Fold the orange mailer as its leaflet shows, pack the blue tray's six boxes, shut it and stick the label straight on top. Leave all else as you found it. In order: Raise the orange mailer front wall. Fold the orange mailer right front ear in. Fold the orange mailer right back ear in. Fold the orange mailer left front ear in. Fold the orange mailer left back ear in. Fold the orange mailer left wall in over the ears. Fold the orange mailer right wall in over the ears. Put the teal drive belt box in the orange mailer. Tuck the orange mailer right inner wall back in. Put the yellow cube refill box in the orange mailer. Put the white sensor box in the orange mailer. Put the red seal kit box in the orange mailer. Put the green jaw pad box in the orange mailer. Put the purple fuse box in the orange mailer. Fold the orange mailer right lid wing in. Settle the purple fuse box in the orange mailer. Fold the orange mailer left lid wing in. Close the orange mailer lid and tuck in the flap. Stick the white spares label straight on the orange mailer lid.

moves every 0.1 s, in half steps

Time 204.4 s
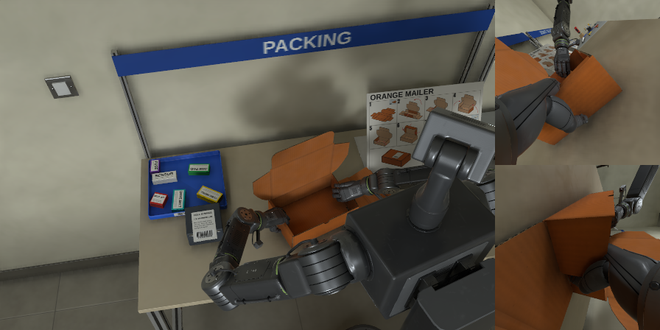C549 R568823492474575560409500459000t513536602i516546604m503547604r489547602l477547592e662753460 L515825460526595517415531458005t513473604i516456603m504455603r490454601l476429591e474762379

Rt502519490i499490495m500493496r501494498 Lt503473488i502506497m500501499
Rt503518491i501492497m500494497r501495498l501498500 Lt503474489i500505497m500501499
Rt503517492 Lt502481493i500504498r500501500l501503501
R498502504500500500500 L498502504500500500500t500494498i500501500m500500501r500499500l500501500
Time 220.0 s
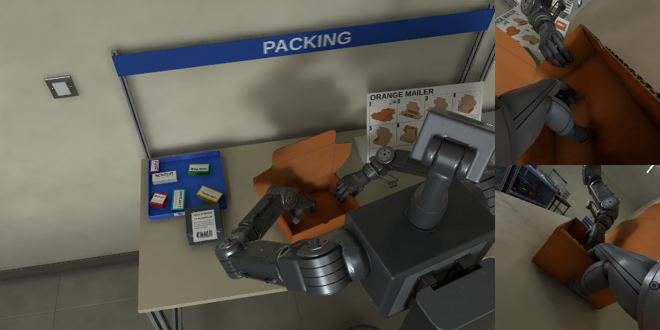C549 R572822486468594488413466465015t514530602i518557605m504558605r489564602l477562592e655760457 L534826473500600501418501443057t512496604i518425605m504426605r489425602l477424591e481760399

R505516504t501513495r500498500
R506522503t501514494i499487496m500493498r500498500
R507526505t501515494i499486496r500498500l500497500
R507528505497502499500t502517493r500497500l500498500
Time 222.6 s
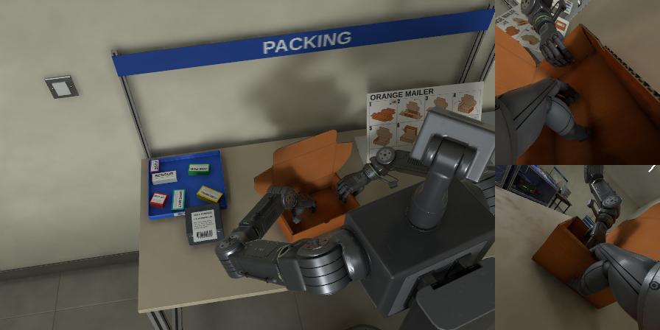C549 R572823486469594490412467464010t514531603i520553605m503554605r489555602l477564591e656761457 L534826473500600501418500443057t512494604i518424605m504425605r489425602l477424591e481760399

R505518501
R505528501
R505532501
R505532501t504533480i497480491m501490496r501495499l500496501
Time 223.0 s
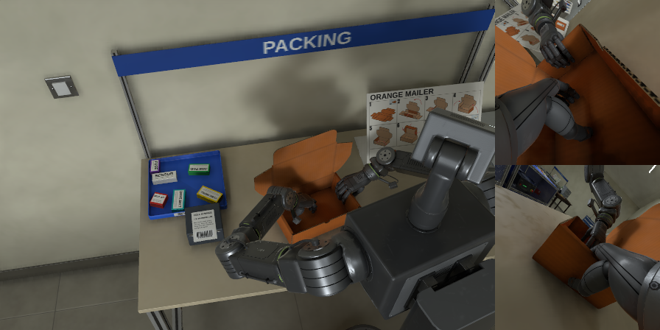C549 R572823486469594490413467464010t514531603i520553605m503554605r489555602l477565591e655761457 L534826472500600501418500443057t511493604i518424605m503424605r489425602l477424591e482760399

hold
hold
hold
Rt503530484i492483493m500492497l500497500
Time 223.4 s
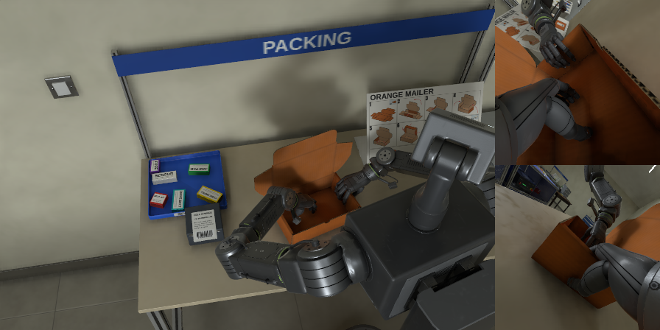C549 R572823487468594491412467464010t515530603i525552605m504553605r490554602l477565591e655761457 L534826472500600501418500443057t511493604i518423605m503424605r489425602l477424591e482760399

Rt501513495i496494498m500497499r500498500l500499500
Rt500499500i501500500m500501500r500501500l500501500
Ri503500500
Rt500498500i502501500m500501500r500502500l500500501
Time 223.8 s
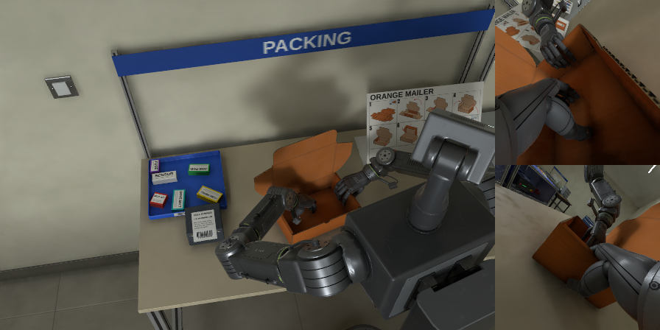C549 R572823486468594490413467464014t514528603i525555605m504555605r490556602l477569591e655761457 L534826472500600501418500443057t511493604i518424605m503424605r489425602l477424591e482760399

Rt500498500i501501500m500502500r500502500l500500501
Rt500495501i499503500m500504500r500504500l500500501
R507528500t500495501m500503500l500499501
Ri498502499m500501500
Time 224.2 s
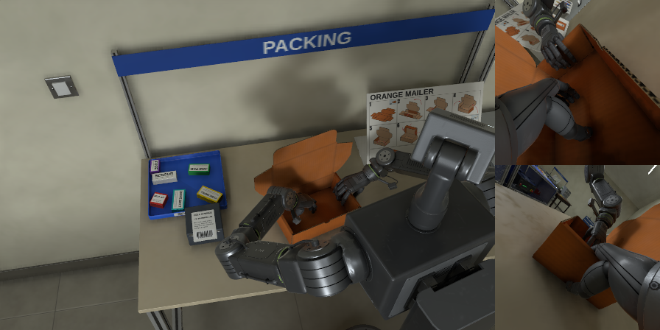C549 R572824486468594490413467464022t514523604i525558605m504558605r490560602l476574591e654762457 L534826472500600501418500443057t511493604i518424605m503424605r489425602l477424591e482760399

Rr500499500l501496501
R508524502l501495501
Rl502494501
Rl502493501
Rt500501500i500499501l502493502
Rt498499500i498500501m499499500r500498500l501493502
Rt498502500i494502500m499496500r500495500l500495501
Ri494502500l500497501
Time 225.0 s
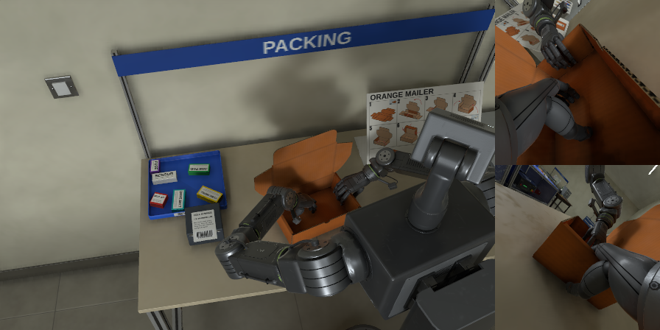C549 R572824486468594491413467463023t513522604i521560605m503557605r490556602l477572591e654762457 L534826472500600501418500443057t512493604i518423605m503424605r489425602l477424591e482760399

Rt500503500m500496500r500495500
Rm500496500r499500500
Rt500502500m500498500
Rt500502500m500501500l501496501
hold
Rt500502501
Rt501509497i500494499m500496499r501498499l501495501
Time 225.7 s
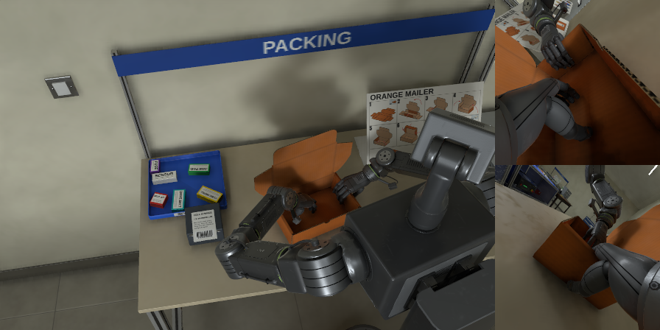C549 R572824486468594491413467463020t513526604i517562605m503555605r489555602l476574591e654762456 L534826472500600501418500443057t512493604i518423605m503424605r489425602l477424591e482760399

Rt503524490i500486497m501491497r501496499l501494501
Rt505535479i500479493m501488495r501494498l501493501
Rt505534479
R507516500t505535479i499485495m500487495l501493501
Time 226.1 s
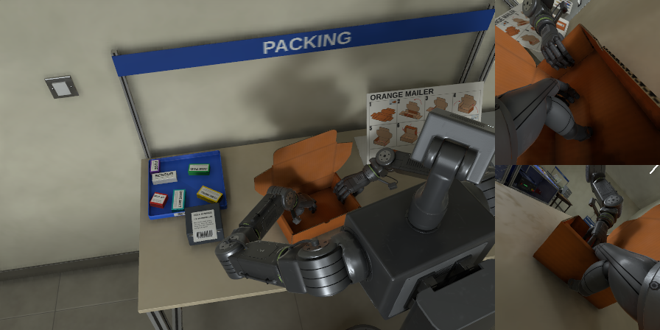C549 R572824486468594491413467463011t513530603i518553603m504553605r490554602l476572591e655762457 L534826472500600501418500443057t512493604i518423605m503424605r489425602l477424591e482760399

R507508500e499498503
R507500500l501493501
R505492501
R505490501
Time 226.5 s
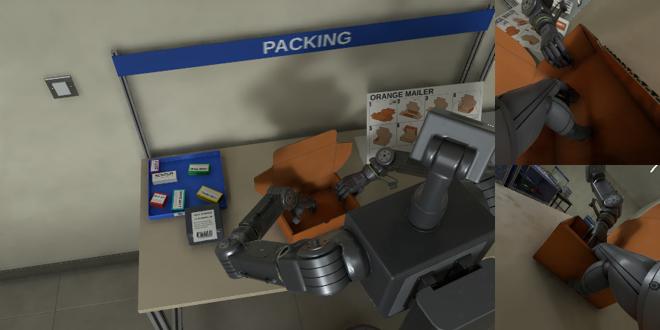C549 R572824486469595490413468464010t512529604i517552604m503552606r490554602l476568591e655760457 L534826473500600501418500443057t512494604i519424605m504424605r489425602l477424591e481760399

Rt506537477i500484493m501485493
hold
hold
Rt507538477i499486495m502488495l500496501
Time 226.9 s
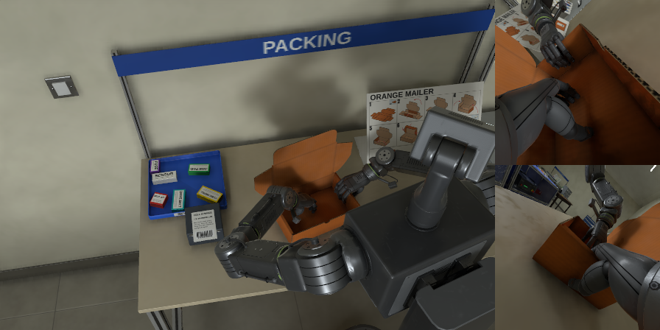C549 R572823486470595490412468464007t512529604i518549603m501549605r490551601l476567591e656760457 L534826473500600500418500443057t512494604i519424605m504424605r489425602l477424591e481760399

hold
R506500503t507539476r500498500
R506510503
R505520501
R507528500
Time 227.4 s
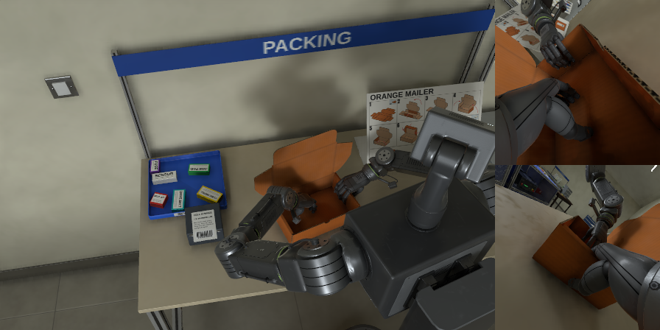C549 R572823486470595490412468464006t513529604i519549604m502548606r490551602l476567591e655760457 L534826473500600501418500443057t512493604i518424605m504424605r489425602l477424591e482760399

R507530500t506538477i498486494m502488494r500496499l501496500
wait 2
Rl501495501
hold
Rt506537478i498487494
Rt505533482i498490495m502490495l501496501
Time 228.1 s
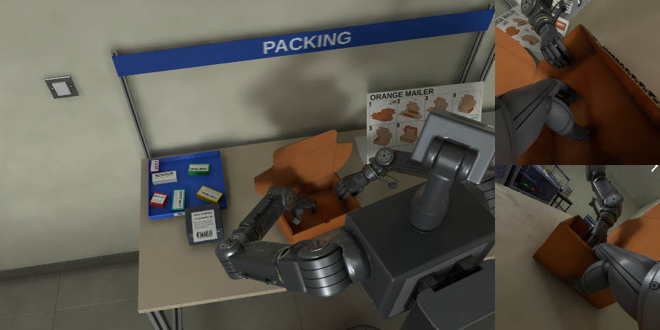C549 R572824486470595491412469463006t513529604i519548603m502548606r489550602l476567591e655761457 L534826472500600501418500443057t511493604i518424605m503424605r489425602l477424591e482760399

Rt504530485i498492496m502491495
Rt504528487i498493497m501492496r500498499l501497500
Rt503526488i499494498
Rt503525489
Rt502521491i500495498m501494497r500498500
R506524503t501509497i500498499m500497499r500499500l500499500
R506520503t501500500i499500500m500501500r500501500l500501500
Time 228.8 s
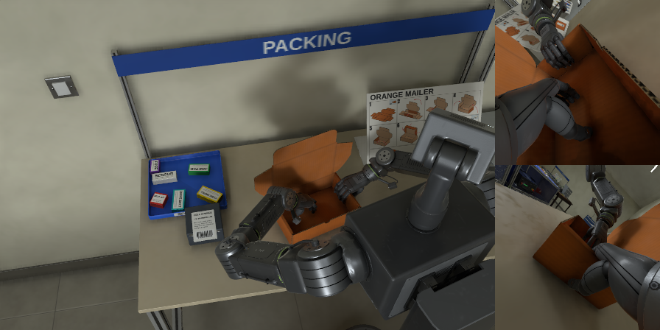C549 R572824486469595491413468463008t512529604i518550603m503549605r489551602l476568591e655761457 L534826472500600501418500443057t511493604i518424605m503424605r489425602l477424591e482760399

R505516501t500499500i500501500l500501500
R505510501r500501500
R505498501493502500500t500499500i500501500m500501500r500501500l501500501
R504486502495502496500t500498500i500502500m500503500r500503500l501501501
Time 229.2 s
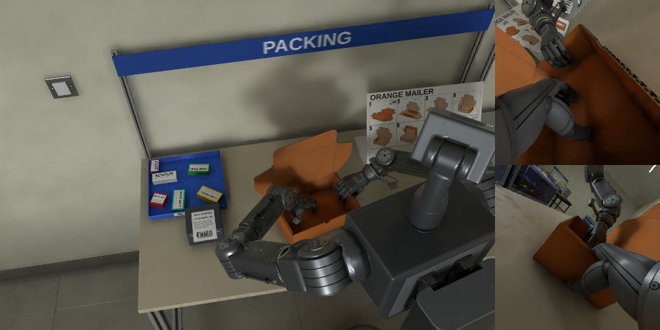C549 R572823486469595490412468464012t512527604i518552603m503551606r489552602l476572590e655761457 L534826473500600501418500443057t512493604i518424605m504424605r489425602l477424591e481760399

R503474501498502492500t501491500i500510501m500511499r500507500l500509499
R503468501500502493500t500491500i500515501m500511499r500509500l500508499
R499476498501502495500t500493500i500511501m500507499l501501501
Ri500503501m500502500l501496502
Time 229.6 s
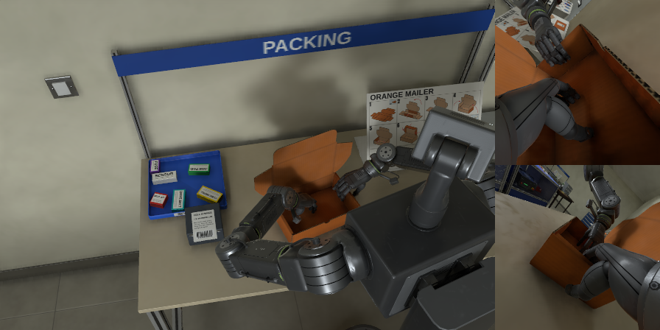C549 R573819486474596490411472465033t512518604i518565605m503561605r489561602l476579590e658758458 L535826473500600501418501443057t512495604i519425605m504425605r489425602l477424591e481760399

Ri500498500
Ri500496500l500497500
R498500501i500497500l500495500
Rl500497500
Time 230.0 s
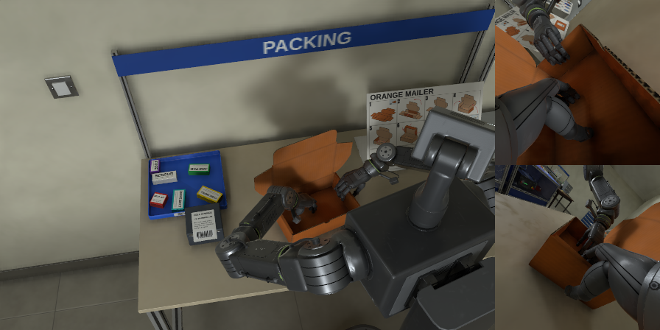C549 R573818486474596490410472465032t512517604i518562605m503561605r489562602l477572593e658757459 L534826473500600501418501443057t512495604i518425605m504425605r489425602l477424591e481760399

Rl500494500
R497500499l500497499
R496500500l499499498
Rl499501498
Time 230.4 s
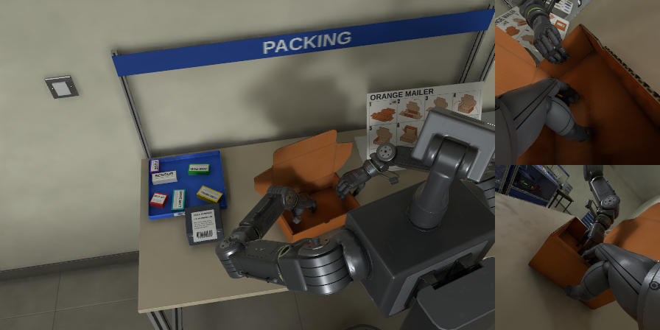C549 R573818486474596490410472465032t512517604i518562605m503561605r489562602l478565593e658757459 L534826473500600501418501443057t512495604i518425605m504425605r489425602l477424591e481760399

Rl499501499
Rl500498500
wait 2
R500458500t500497500i500503500m500503500r500503500l500502500
R500416500m500504500l500503500e531458517 L493516492
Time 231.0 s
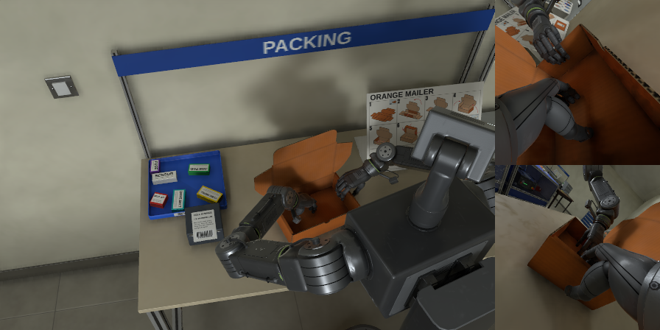C549 R573817486474596490410472465033t512516604i518562605m503562605r489563602l477565592e658757459 L534826473500600501418501443057t512495604i519425605m504425605r489425602l477424591e481760399

R505386501t500495500i500505500m500505500r500505500l500505500 L494472490
R516384500499500498500t500497500i500502500m500503500r500503500l500502500 L493418483e460464491
R546400499494510494500t500495500i500505500m500505500r500505500l500504500 L491368480t501502500m500501500e446444487
R577420497491520489500t500498500i500502500m500502500r500502500l500502500 L480352470e441436481
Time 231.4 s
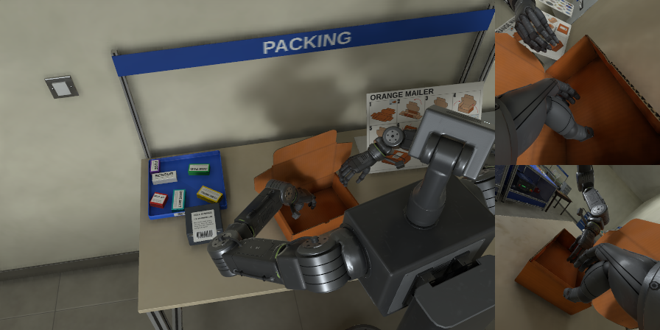C549 R576797487475596490409473467043t512512604i518567605m503567605r489568602l477569592e667746461 L533815471500600500418500443056t512495604i518425606m504426605r489425602l477424591e476755397

R600438502488530484500t500494500i500506500m500505500r500505500l501503500 L449376453t500501500e437438456
R605448513486534480500t500498500i500502500m500502500r500502500l500502500 L414408439499498498500
R589442534486536480500t500494500i500506500m500506500r500506500l500506499 L386436428497486499500
R568430553486536480500t500498500i500502500m500502500r500502500l500502500 L371450422496474500500
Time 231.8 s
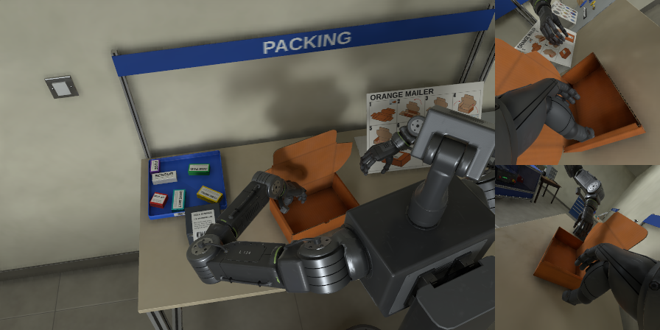C549 R594787490483598487403481487052t512507604i518572605m503572605r489572602l477574592e680734456 L521796462500600501420500441057t513496604i518426606m504426605r489425602l477424591e464744386

R549420568488536479500t500493500i500506500m500506500r500506500l500505498 L366456421496464500500
R542416575488536479500t501498500i500502500m500502500r501502500l500501500 L369456422496460500500
R539414579488536479500t501493500i500506500m500506500r501506500l500506498 L368452424496460500500
R536418574489534481500i500505500m500505500r500505500 L370446428494460501500
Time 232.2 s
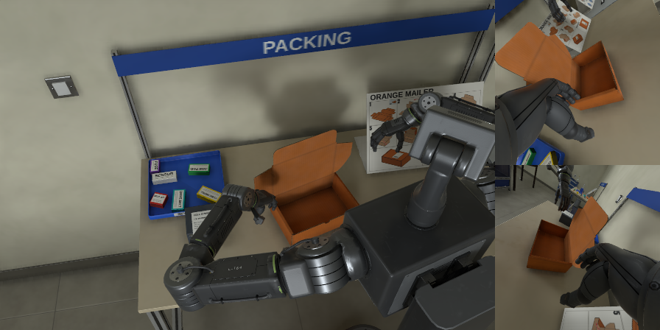C549 R602772502492598482401493511062t513502604i518577605m503577605r490577602l477578591e681728457 L498788449500600499435499424057t512496604i518426606m504426605r489425602l477424591e456733364

R525442550492522486500t500496500 L368442433494460501500
R511472523 L369440435497460502500
L369438435497460502500
L369438435497460502500
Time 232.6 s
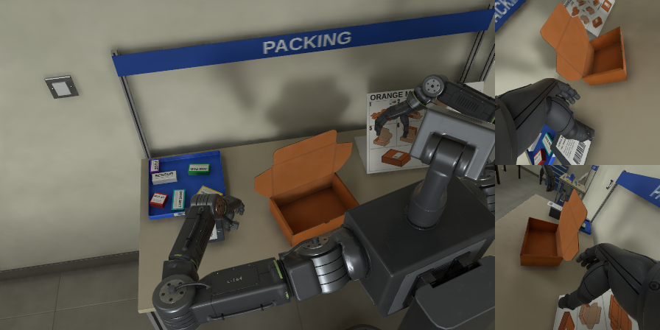C549 R605765509496598479402500520070t513498604i518581605m503581605r489581602l477580590e679726460 L474778438500600496456497410057t512496604i518426606m504426605r489425602l477424591e455719347

L371438434497460502500
L371440434497460502500
R502500499 L372440436497460502500
L370440437497460502500e518468459
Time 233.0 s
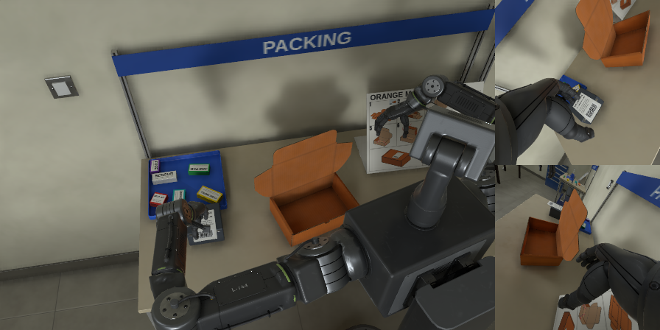C549 R605765509496598479402500520070t513498604i518581605m503581605r489581602l477580590e679726460 L451767426500600494479495402057t512496604i518426606m504426605r489425602l477424591e459707335

L370440437497460502500e516480468
L372440436497460502500
L372440436495460503500
L379444439495462503500
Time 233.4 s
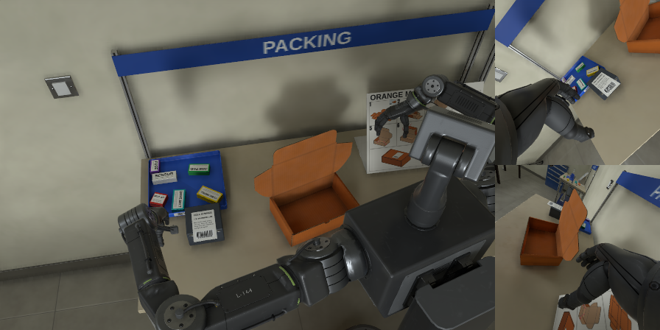C549 R605765509496598479402500520070t513498604i518581605m503581605r489581602l477580590e679726460 L428756415501600493503493400057t512496604i518426606m504426605r489425602l477424591e461704330

L416460456497474502500
R502500499500502500500 L459480478498486501500
hold
hold
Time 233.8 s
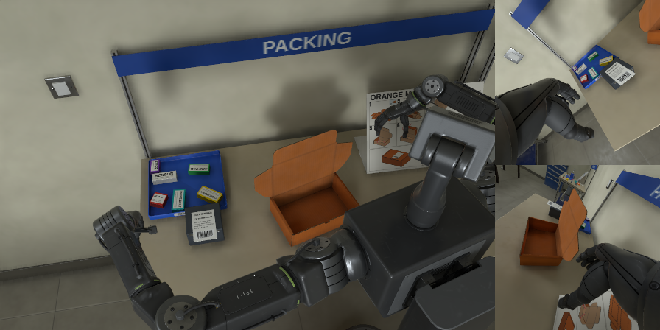C549 R605765509496598479402500521070t513498604i518581605m503581605r489581602l477580590e679726460 L417751410502600492515491402057t512496604i518426606m504426605r489425602l477424591e461704330

hold
hold
hold
R504498495
L502498496
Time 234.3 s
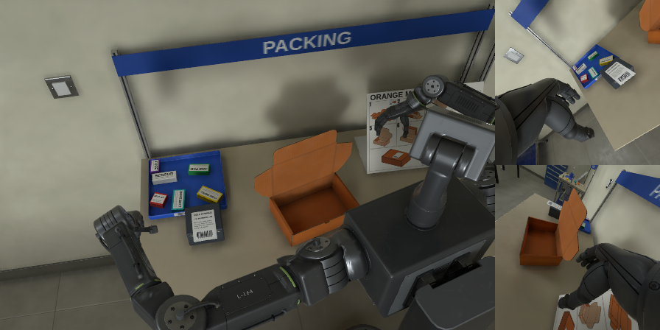C549 R605765509496598479402500521070t513498604i518581605m503581605r489581602l477580590e679726460 L417751410501600491515491402057t512496604i518426606m504426605r489425602l477424591e461704330

hold
hold
hold
hold
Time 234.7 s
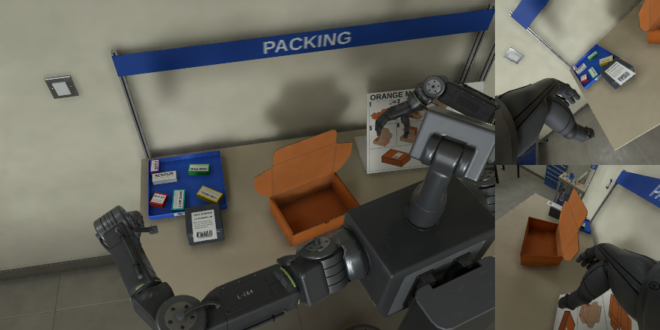C549 R606765509496598479402500521070t513498604i518581605m503581605r489581602l477580590e680726459 L417751410501600491515491402057t512496604i518426606m504426605r489425602l477424591e461704330

B500504495
B501511485
B502520473
B504529461
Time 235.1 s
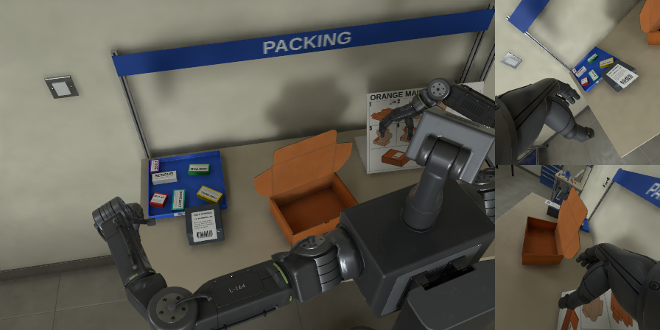C549 R609765506494598480404500526070t513498604i518581605m503581605r489581602l477580590e679726454 L415751417501600491510491401057t512496604i518426606m504426605r489425602l477424591e456704334

B505538449
B507545440
B508550432
B508554426
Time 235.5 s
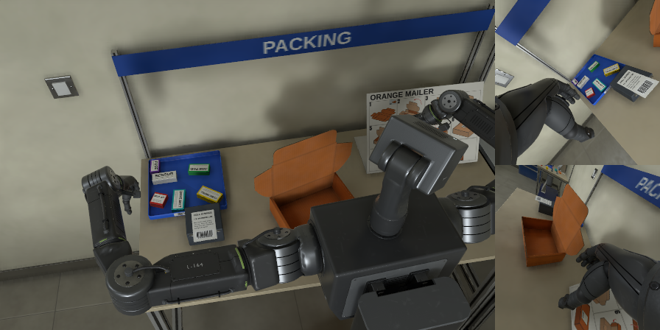C549 R613765495491598481410500543070t513498604i518581605m503581605r489581602l477580590e674726433 L407751443499600491492491401057t512496604i518426606m504426605r489425602l477424591e434704352

L500500500 B509557422
B509559421
B510558422
B509556424
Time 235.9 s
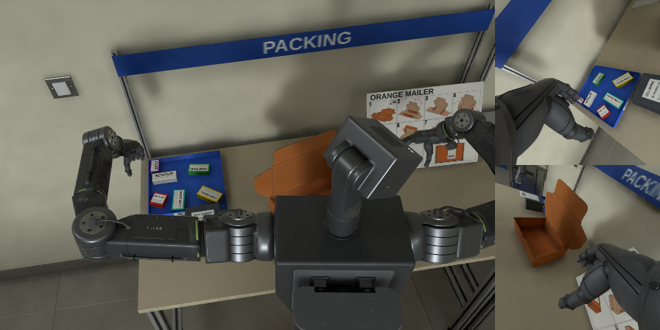C549 R617765480487598484422500563070t513498604i518581605m503581605r489581602l477580590e662726406 L404751477497600492469491405057t512496604i518426606m504426605r489425602l477424591e410704383

B508552429
B507547436
B506541445
B505534454
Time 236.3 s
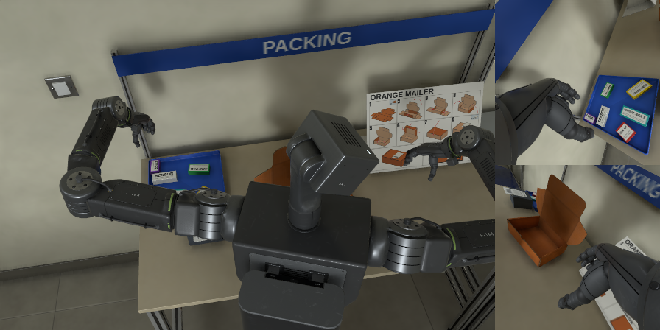C549 R617765469484598486435500576070t513498604i518581605m503581605r489581602l477580590e648726386 L408752504496600492453491412057t512496604i518426606m504426605r489425602l477424591e396704411

B503525466
B502516479
B500507491
hold
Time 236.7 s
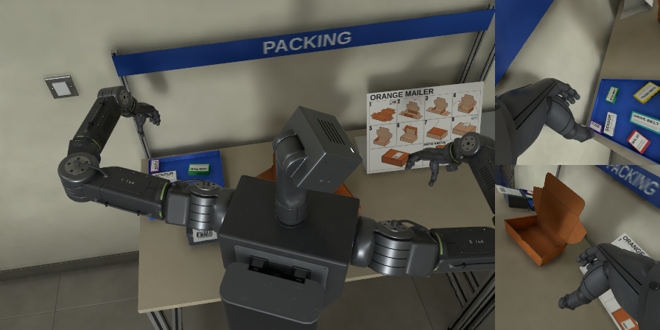C549 R617765465483598487439500579070t513498604i518581605m503581605r489581602l477580590e642726379 L410752512496600492448491415057t512496604i518426606m504426605r489425602l477424591e392704422

hold
hold
hold
hold
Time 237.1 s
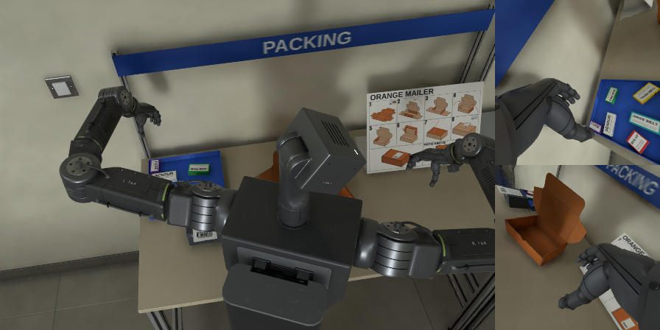C549 R618765465483598487439500579070t513498604i518581605m503581605r489581602l477580590e642726380 L410751511495600492448491415057t512496604i518426606m504426605r489425602l477424591e392704422

R499502498 L499504498
R501514497e500516500 L500512496e501516502
R502532496e500534500 L501528495e501534502
R501548497e499552503 L501546497e501552502
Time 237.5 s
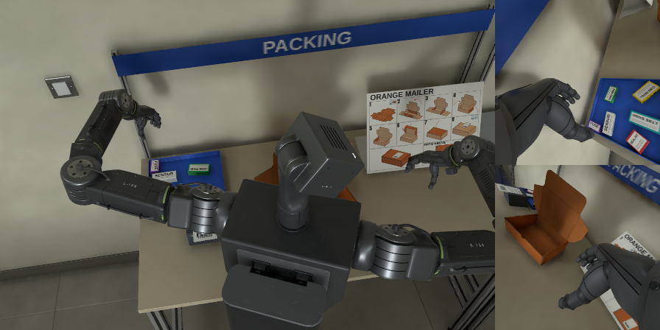C549 R618769465483598487439500579070t513498604i518581605m503581605r489581602l477580590e642728380 L410755511495600492448491415057t512496604i518426606m504426605r489425602l477424591e392706422

R501560497e498558501 L502560499e499558503
R499562498e498554501 L500562500e499552503
R499552498e500546500 L499552498e501546502
R501548497e501548502 L500548496e501546502
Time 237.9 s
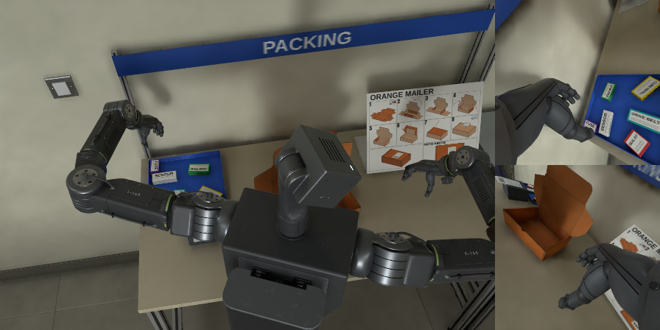C549 R617779465483598487439500579070t513498604i518581605m503581605r489581602l477580590e642738380 L410765511495600492448491415057t512496604i518426606m504426605r489425602l477424591e392715422

R501548497e501552502 L500548496e501552502
R501552497e499556503 L501552497e501556502
R501550497e499554503 L502550499e501556502
R499540498e501550502 L502538499e501554502
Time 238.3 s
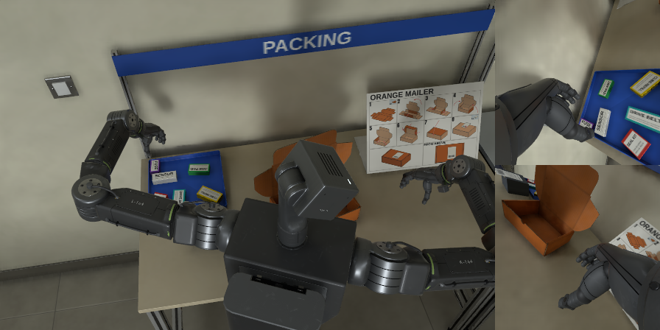C549 R618788465483598487439500579070t513498604i518581605m503581605r489581602l477580590e642747379 L410775511495600492448491415057t512496604i518426606m504426605r489425602l477424591e392724422

Re501532502 L501522497e499534498
Le500518500
hold
hold
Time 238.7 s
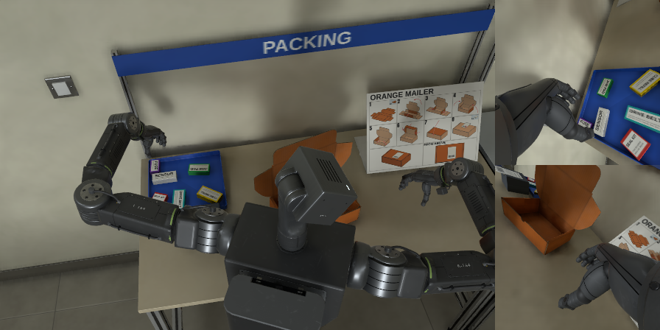C549 R617790465483598487439500579070t513498604i518581605m503581605r489581602l477580590e642751380 L410776511495600492448491415057t512496604i518426606m504426605r489425602l477424591e392729422

R501502497
hold
L501502497500502500500t500501500m500499500l500499500
L511530480502524499500
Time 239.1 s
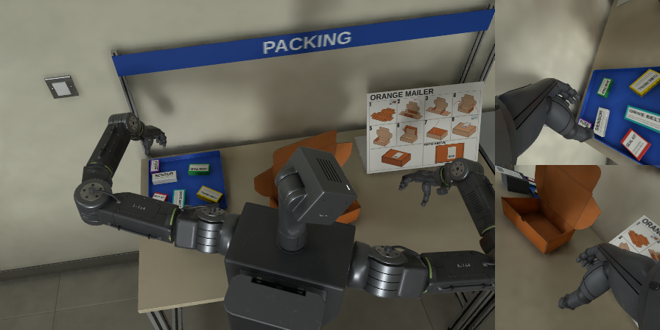C549 R618790465483598487439500579070t513498604i518581605m503581605r489581602l477580590e642751379 L410777511495600493447491416058t512496604i518426606m504425605r489425602l477423591e392729422

L524566463502552496500i500499500r500499500
L534592448503572494500
L538600443503580494500t500501500m500499500r500498500l500499500
L538602443505580493500r500499500
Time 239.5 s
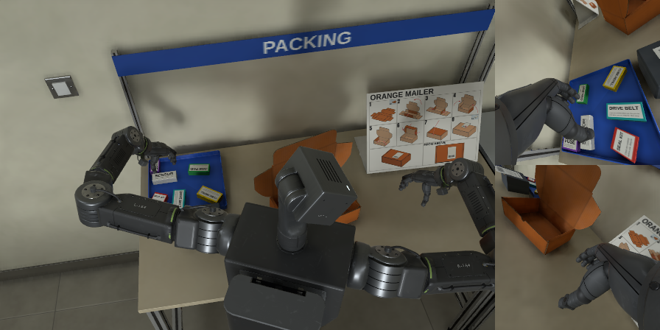C549 R618790465483598487439500579070t513498604i518581605m503581605r489581602l477580590e642751379 L416792503496600496417495445059t512497604i518425606m504425605r489424602l477423591e392730422

L538602443503582494500t500501500i500499500m500499500r500499500l500499499
L538602443502582492500t500501500
L537598444502578492500
L527570459501556495500l500501501
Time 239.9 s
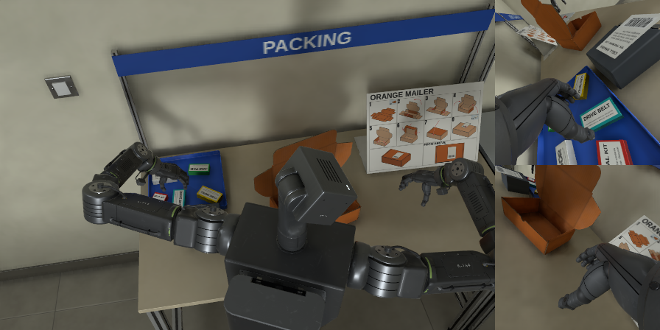C549 R618790465483598487439500579070t513498604i518581605m503581605r489581602l477580590e642751379 L422810493500600499401500490061t512497604i518424606m504424605r489423602l477422590e393735427

L514536476
hold
Ll500499500
hold
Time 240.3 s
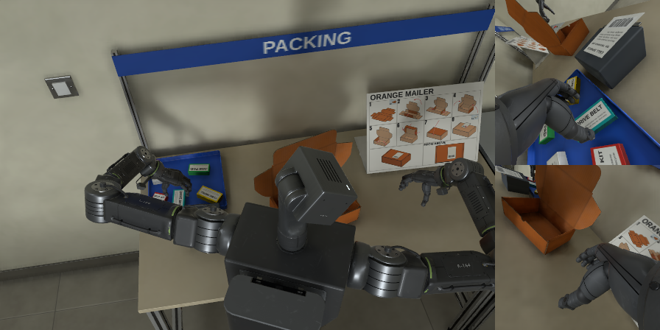C549 R618790465483598487439500579070t513498604i518581605m503581605r489581602l477580590e642751379 L424813491500600500400500497061t512497604i518424606m504424605r489423602l477423591e393736428

L500498500
hold
L500510500
L501534497
